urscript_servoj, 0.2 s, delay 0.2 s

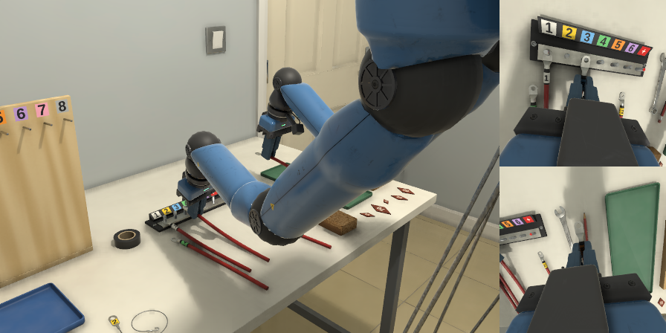R joints 14 30 92 1 -106 -4, 628 -348 123, 27 -5 -96, -17 -99 0, 9. L joints -26 37 63 3 -74 17, 671 -82 39, 37 -23 -90, -19 -97 17, 9. Torso joints 630. Camera -50 678 584, 54 -75 -38, -81 -59 0
servoj([0.2463, 0.5262, 1.6108, 0.0229, -1.8572, -0.0646]) # right
rq_move(231) # right
servoj([-0.4518, 0.6395, 1.0969, 0.0442, -1.2926, 0.2944]) # left
rq_move(231) # left
set_torso([0.630])

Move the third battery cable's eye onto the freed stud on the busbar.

servoj([0.2468, 0.5274, 1.6090, 0.0231, -1.8582, -0.0649]) # right
rq_move(255) # right
servoj([-0.4473, 0.6670, 1.0480, 0.0537, -1.2965, 0.2921]) # left
rq_move(255) # left
